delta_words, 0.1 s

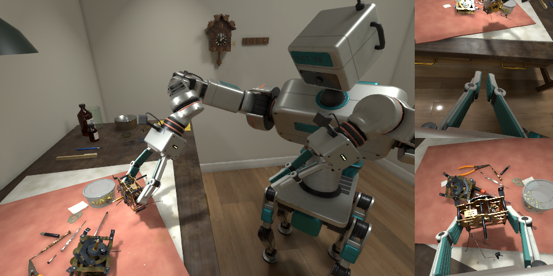R -200 356 469, -53 72 -45, -66 -1 75, 87. L 171 330 449, -74 67 3, 4 0 100, 12. Camera 468, -1 41 91, 100 2 0

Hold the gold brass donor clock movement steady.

R right 7 up 5 ccw 12 close 9 L right 0
